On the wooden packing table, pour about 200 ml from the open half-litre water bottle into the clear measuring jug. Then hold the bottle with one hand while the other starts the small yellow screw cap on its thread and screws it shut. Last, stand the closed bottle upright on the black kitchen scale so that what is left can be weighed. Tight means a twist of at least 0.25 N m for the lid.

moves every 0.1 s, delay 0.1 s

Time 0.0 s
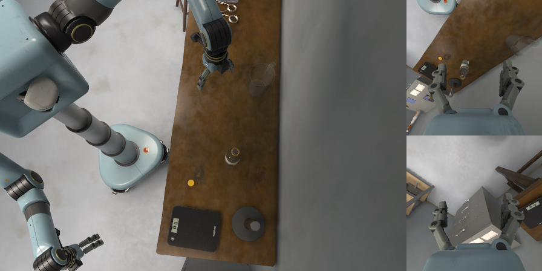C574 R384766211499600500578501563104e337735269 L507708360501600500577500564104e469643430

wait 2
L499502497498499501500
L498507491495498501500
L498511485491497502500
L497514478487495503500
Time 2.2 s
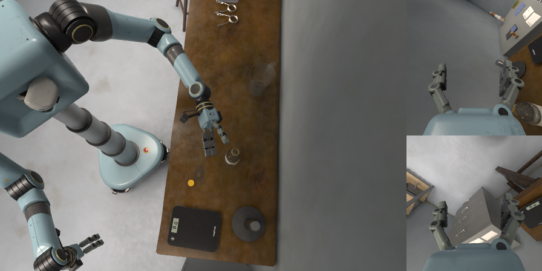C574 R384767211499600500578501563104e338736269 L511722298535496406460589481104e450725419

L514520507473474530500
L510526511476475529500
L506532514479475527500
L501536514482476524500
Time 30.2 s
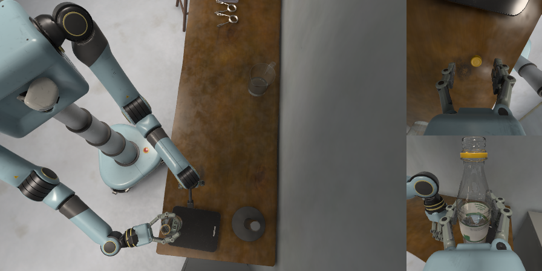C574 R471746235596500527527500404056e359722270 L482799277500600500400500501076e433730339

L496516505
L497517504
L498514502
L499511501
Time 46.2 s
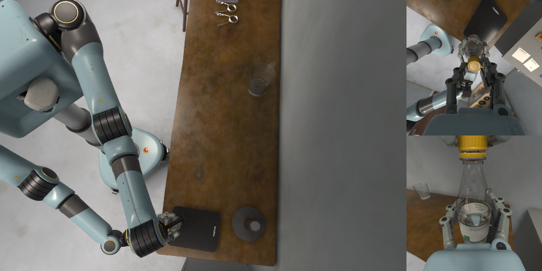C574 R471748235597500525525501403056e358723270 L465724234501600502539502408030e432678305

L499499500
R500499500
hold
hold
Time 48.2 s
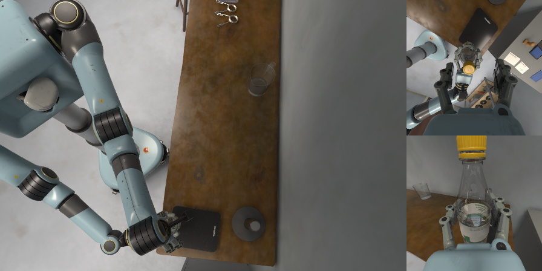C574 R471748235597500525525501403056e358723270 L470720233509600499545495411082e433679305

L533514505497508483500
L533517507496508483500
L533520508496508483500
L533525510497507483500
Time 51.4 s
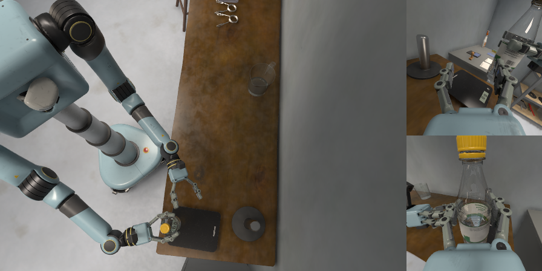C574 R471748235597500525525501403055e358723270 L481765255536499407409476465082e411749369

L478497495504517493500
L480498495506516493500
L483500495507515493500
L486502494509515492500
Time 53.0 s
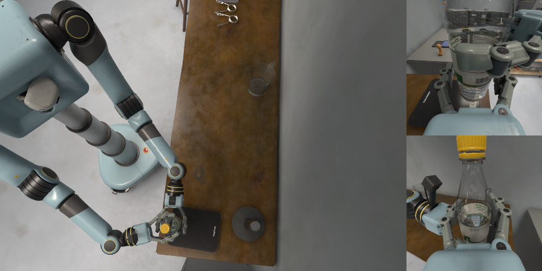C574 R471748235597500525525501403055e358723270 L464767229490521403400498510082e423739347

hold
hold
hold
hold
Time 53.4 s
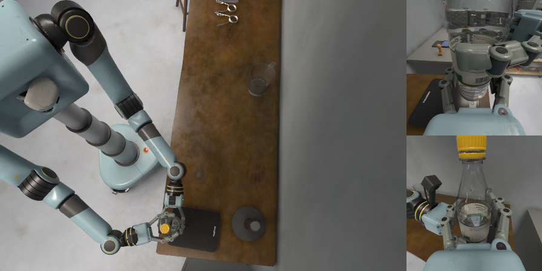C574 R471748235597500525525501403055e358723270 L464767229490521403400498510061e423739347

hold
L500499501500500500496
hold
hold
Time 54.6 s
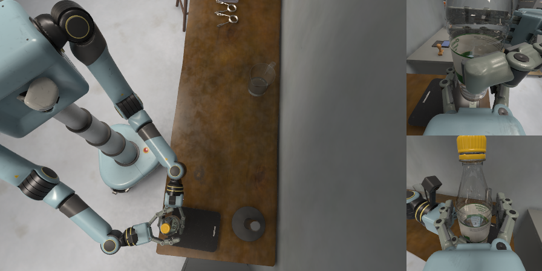C574 R471748235597500525525501403086e358723271 L464768230490521403401498510059e423739347

hold
R499500501
R496500500
R487500496
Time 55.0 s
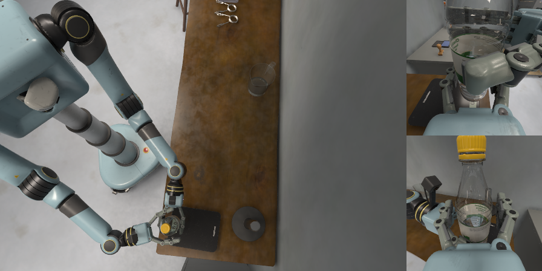C574 R471748235597500525525501403086e358723270 L464767230490521403400498510059e423739347

R475499493 L502497499500499499500
R462499490 L511494497500497499500
R457499489499499501500 L522489494500494500500
R462498490498498506500 L533485491500490500500
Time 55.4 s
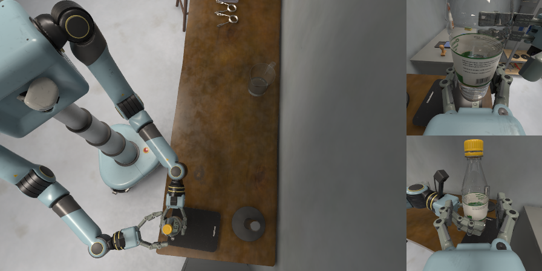C574 R461748232597501525525501403086e350730273 L466766229492521403400499508059e424739347

R473496492497496511500 L540483489500488500500
R485494494496496514500 L541482490500487500500
R493493494495497516500 L538486492500488500500
R496493495495497517500 L529494494500491500500
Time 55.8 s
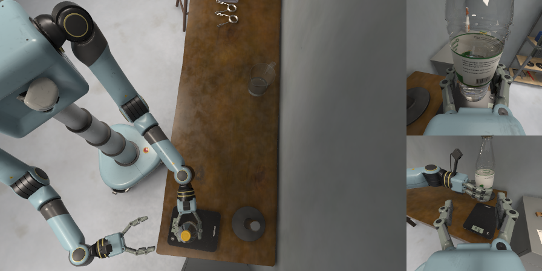C574 R448747228594520529529500404086e342735272 L484759224510521403401499490059e430734342

R495493496495498517500 L519500496501494500500
R495492497495498517500
R494492498495499517500
R494492498495499517500 L499499501
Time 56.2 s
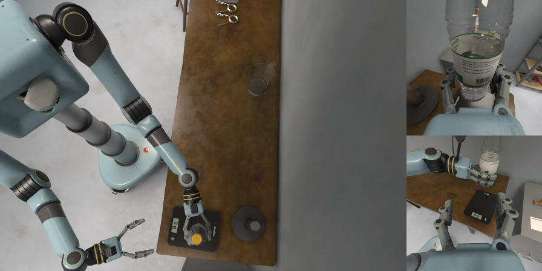C574 R446744226586542529532501405086e346731269 L491759222516521404401499483059e434730339

R494493499495499517500
R494492499495499516500
R493492498495500515500
R493492498496500513500
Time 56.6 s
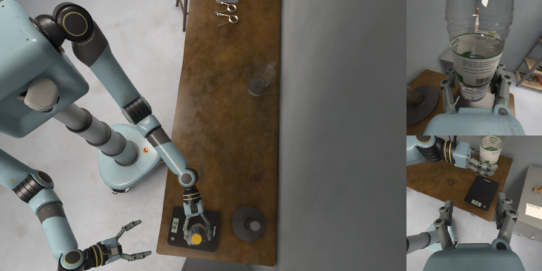C574 R444741225573564526532502405086e352727268 L491759222517522404402499483059e434730339

R495493499497500509500
R497497500499500505500
R499499501
hold
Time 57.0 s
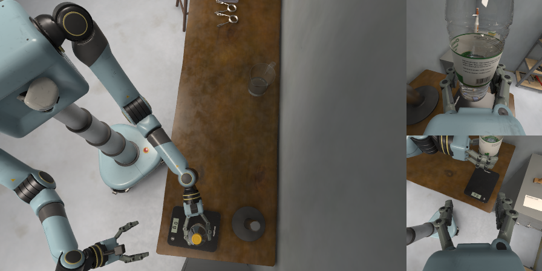C574 R442739224563575522531502405086e355723267 L491759222517522404401499483059e434730339

hold
R500500501 L500500501
R500504501e500505500 L500504500e500505500
R500511500e500512500 L500510500e499512500
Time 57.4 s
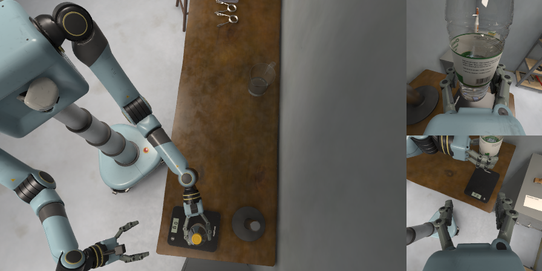C574 R442739224563575522531502405086e356723267 L491759222517522404401499483059e434730339

R499518500e500519500 L499517500e499519500
R499522500e499522500 L499522500e500521500
R499527501e499524501 L499527501e501521499
R500525501e499522501 L500524501e500520499
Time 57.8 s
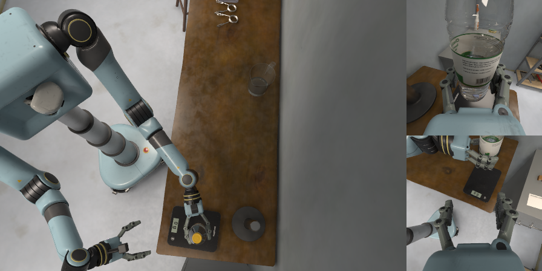C574 R442748224563575522531502405086e356730267 L491768222516522404401499483059e434737338

R500521501e500521500 L500520501e500520500
R500518500e500520500 L500518500e500520500
R499519500e500521500 L500519500e500521500
R499520500e500522500 L500520500e500522500
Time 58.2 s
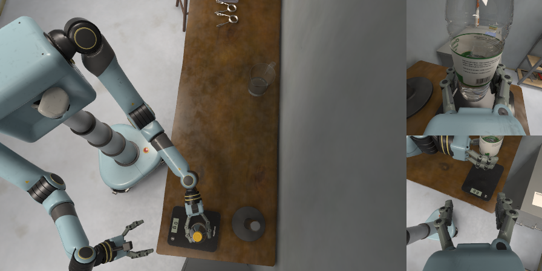C574 R442757224563575522531502405086e355740267 L491777222516522404401499483059e434746338

R499521501e500522500 L499521501e499523500
R500521501e500522500 L499521501e499522500
R500521501e500521500 L500520501e500521500
R499519500e500521500 L500518500e500521500
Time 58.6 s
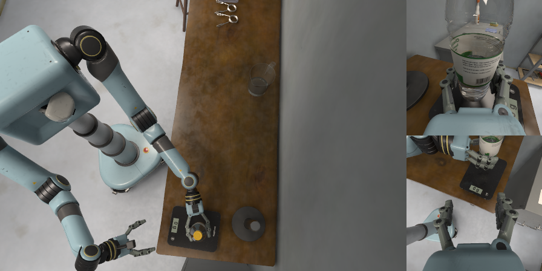C574 R442767224563575522531502405086e355749267 L491787222516522404401499483059e434755338

R499514500e501520499 L500514500e499523501
R499507500e501513499 L499507500e498517501
R500501501
hold
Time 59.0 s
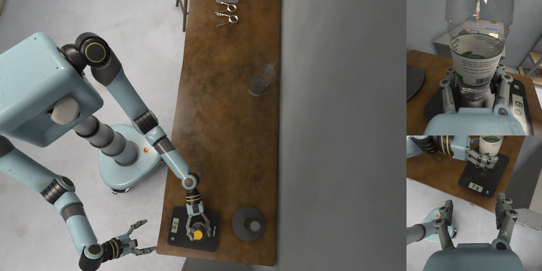C574 R442773224563575522531503405086e356757267 L491793222517522404401499483059e434764339

hold
hold
hold
L500501501
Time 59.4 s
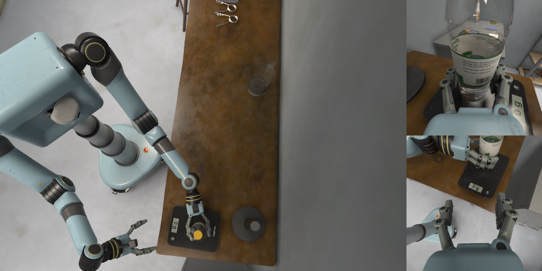C574 R442772224563575522531502405086e356757267 L491792222517522404401499483059e434764339

L500502501
L500503501
L500504500
L499504500
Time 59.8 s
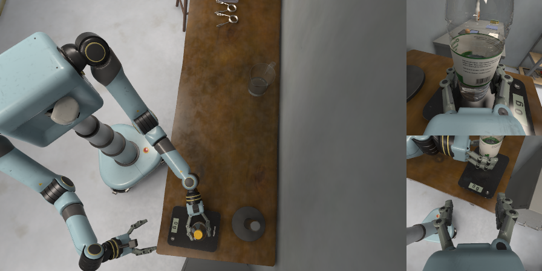C574 R442772224563575522531502405086e356757267 L491794222516522404401499483059e434764338

L499504501
L500504501
L500504501
L500503500
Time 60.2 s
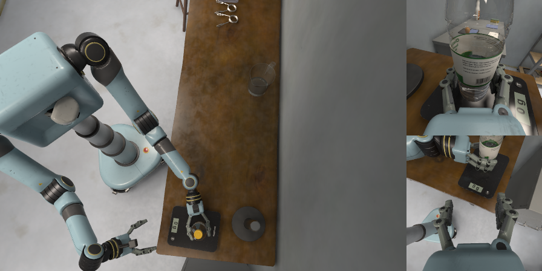C574 R442772224563575522531502405086e356757267 L491796222516521404401499483059e434763338

L500504500
L500504500
L499504501
L500499501
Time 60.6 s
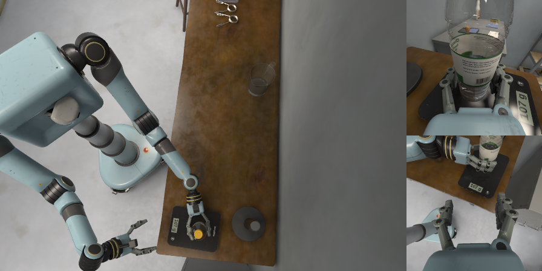C574 R442772224563575522531502405086e356757267 L491797222516521404401499483059e435763337

hold
L500499500
hold
hold
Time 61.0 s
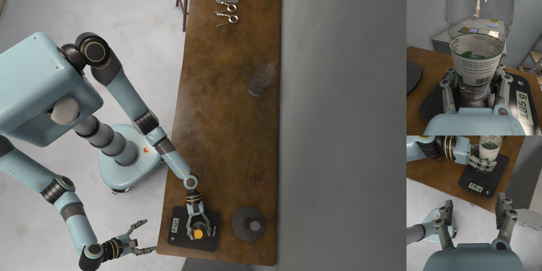C574 R442772224563575522531502405086e356757267 L491797222516522404401499483059e435763338

hold
L499499500500500500528
hold
hold
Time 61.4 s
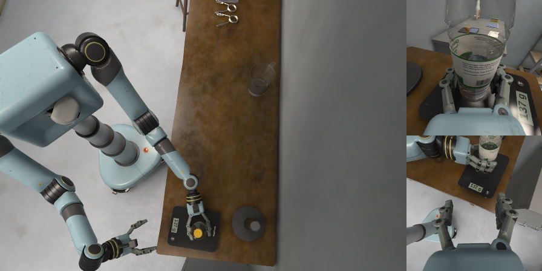C574 R442772224563575522531502405086e356757267 L491797222516521404401499483066e435763338

hold
hold
hold
hold
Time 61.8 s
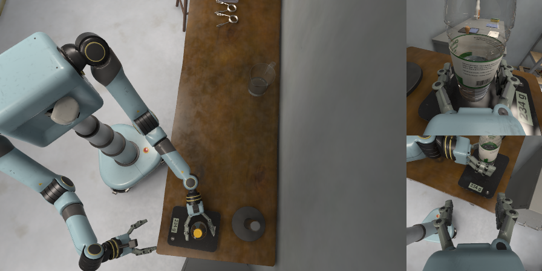C574 R442772224563575522531502405086e356757267 L491797222516522404401499483089e435763337

hold
hold
L499498507
L497496516
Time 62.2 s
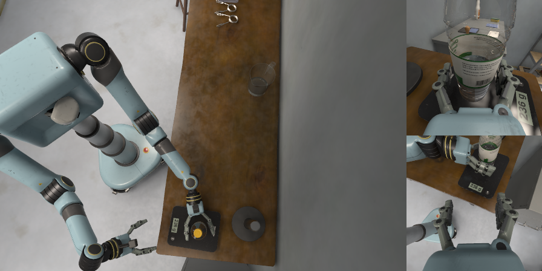C574 R442772224563575522531502405086e356757267 L491797223516522404401499483089e435763337

L495494526
L494490533499500500500
L494489537501501500500
L493489537503502500500
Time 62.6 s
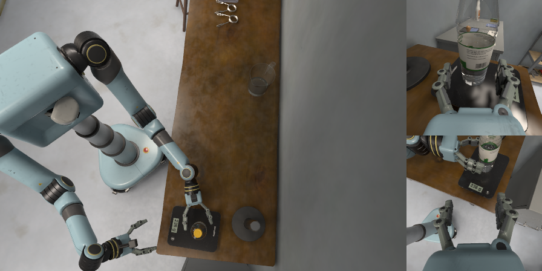C574 R442772224563575523531503405086e356757267 L490795232517522404402499482090e430771348

L494491531508503501500
L497493523513504502500
L499493518515503503500
L499494517517501503500
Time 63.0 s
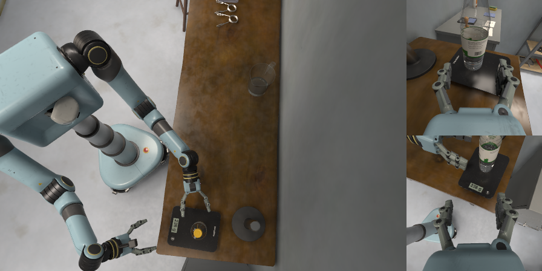C574 R442772224563575522531502405086e356757267 L488791247513536408401499486089e428776359

L498493517517501503500
L497492516517501502500
L496492516517500502500
L496491516517499503500
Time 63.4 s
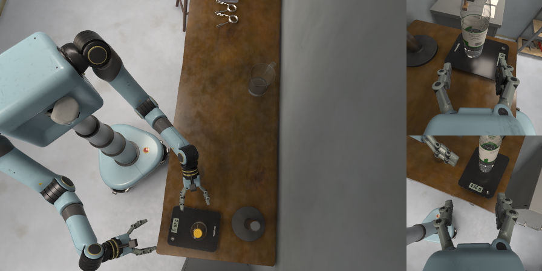C574 R442772224563575522531502405086e356757267 L487788254510556418401499487089e431775360

L496492515515499502500
L497494512512499502500
L498497507507500502500
hold
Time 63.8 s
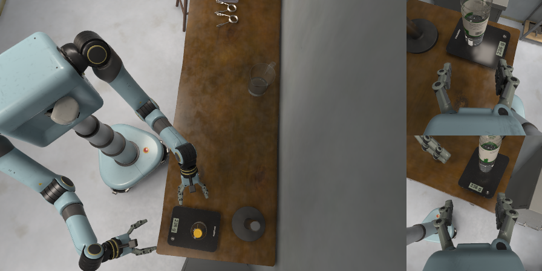C574 R442772224563575522531502405086e356757267 L485785261510573433401498484089e433773356

L500499500501500500500
hold
hold
hold
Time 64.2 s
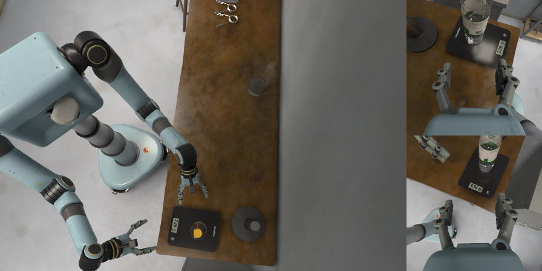C574 R442772224563575522531502405086e356757267 L485785261509574434401498484089e433773355

hold
hold
hold
hold
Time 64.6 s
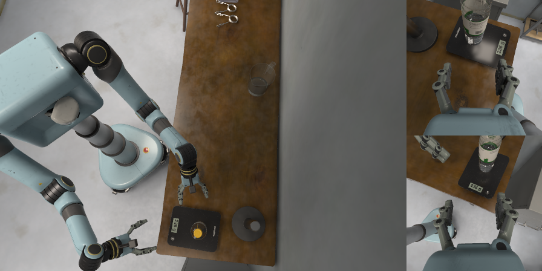C574 R442772224563575522531502405086e356757267 L485785261509574434401498484089e433773355

hold
hold
hold
hold
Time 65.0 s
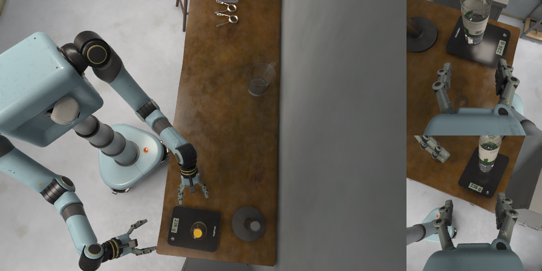C574 R442772224563575522531502405086e356757267 L485785261509574434401498484089e433773355

hold
hold
hold
hold
